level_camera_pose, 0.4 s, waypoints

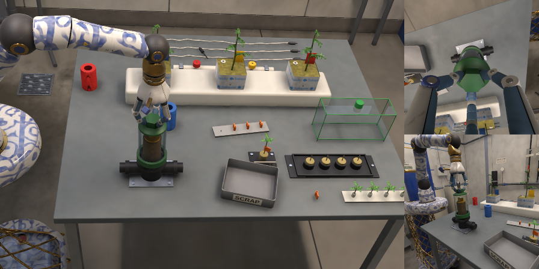R -47 1075 1093, 0 100 0, -76 0 65, 34, tips 0 -24 146, 22 12 147, -21 13 146. Base. Camera 1326, 6 72 69, 100 -9 0
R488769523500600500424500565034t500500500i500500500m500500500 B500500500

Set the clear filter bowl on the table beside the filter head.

R488764523500600500426500567019t500529484i464477473m536480473
